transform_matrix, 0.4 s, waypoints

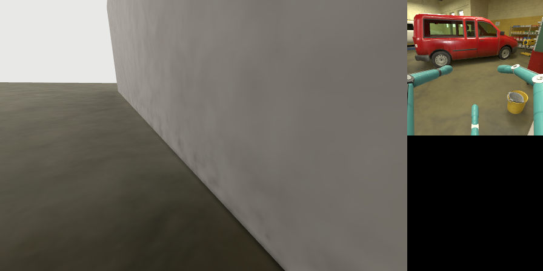R 605 53 1184, 99 -1 -17, -9 -87 -49, 103, tips 0 -58 199, 50 29 200, -50 29 199. Base. Camera 1337 -1559 898, -92 -23 -32, -26 97 2
matrix: 0.146 -0.092 0.985 0.605 -0.502 -0.865 -0.006 0.053 0.853 -0.493 -0.172 1.184; gripper: 0.103; thumb: 0.000 -0.058 0.199; index: 0.050 0.029 0.200; middle: -0.050 0.029 0.199
base: 0.000 0.000 0.000

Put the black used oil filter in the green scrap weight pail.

matrix: 0.146 -0.092 0.985 0.605 -0.503 -0.864 -0.006 0.052 0.852 -0.495 -0.173 1.183
base: 0.131 0.000 0.011
